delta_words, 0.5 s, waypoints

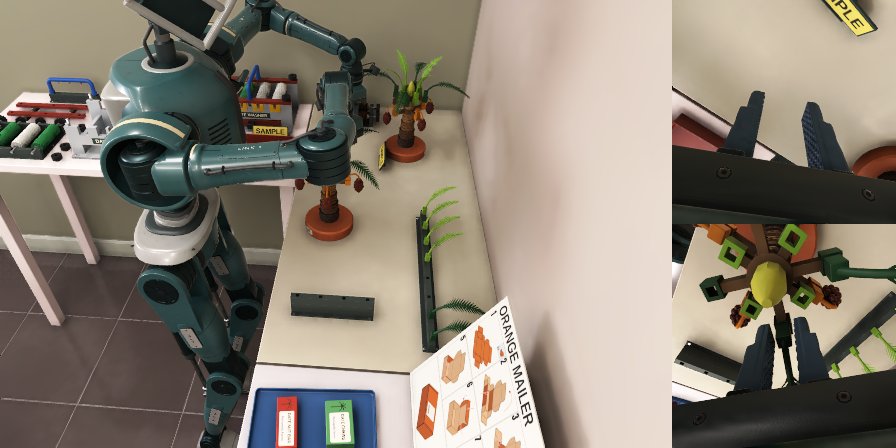R 14 746 1053, 5 100 -6, 74 0 67, 19. L 45 812 1392, 0 100 1, 39 1 -92, 35. Base. Camera 1823, 0 66 75, 100 0 0

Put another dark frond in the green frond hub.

R left 1 up 21 tipaway 0 L right 0 tipright 1 B500500500
